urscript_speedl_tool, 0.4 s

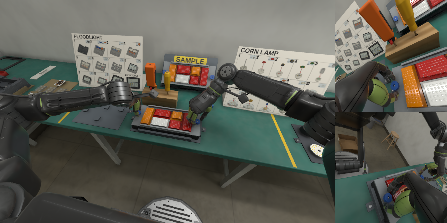R 133 451 351, -1 100 0, -90 -1 -44, 28, tips 15 25 125, 24 68 125, 6 68 125, -10 40 66, -21 39 59. L -141 450 404, 0 100 -1, 12 -1 -99, 28, tips 15 -26 124, 23 -68 125, 7 -68 125, -10 -40 66, -21 -39 59. Base. Head 12 48. Camera 511, 0 75 67, 100 0 0

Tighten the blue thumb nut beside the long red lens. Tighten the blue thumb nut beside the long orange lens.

speedl(in_tool([0.000, 0.003, 0.003, -0.01, 0.00, -1.43]), a=5) # right
rq_move(181) # right
set_thumb([0.000, 0.000, 0.000]) # right
set_index([0.000, 0.000, 0.000]) # right
set_middle([0.000, 0.000, 0.000]) # right
set_ring([0.000, 0.000, 0.000]) # right
set_little([0.000, 0.000, 0.000]) # right
speedl(in_tool([-0.001, 0.002, 0.005, 0.01, 0.00, -0.58]), a=5) # left
rq_move(181) # left
set_thumb([0.000, 0.000, 0.000]) # left
set_index([0.000, 0.000, 0.000]) # left
set_middle([0.000, 0.000, 0.000]) # left
set_ring([0.000, 0.000, 0.000]) # left
set_little([0.000, 0.000, 0.000]) # left
set_base([0.000, 0.000, 0.000])
set_head([0.00, 0.00])
